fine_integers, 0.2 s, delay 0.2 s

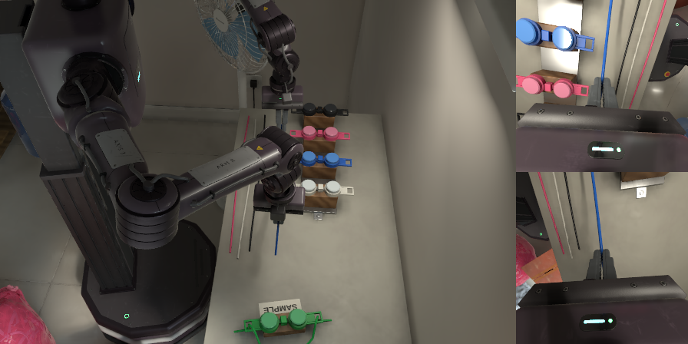R 432 -306 133, 4 15 -99, 97 -24 0, 3. L 490 8 131, -2 -16 -99, -99 14 -1, 3. Base. Camera 304 -945 1057, 8 65 -76, 99 -13 -1
43162,-30607,13344,-23893,-18806,-1910,278,48957,775,13063,19869,-22772,1643,320,0,0,0

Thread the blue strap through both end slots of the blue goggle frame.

47369,-26246,19045,-23348,-17726,-3651,0,49769,135,19047,20127,-20837,3262,22,15,3,1
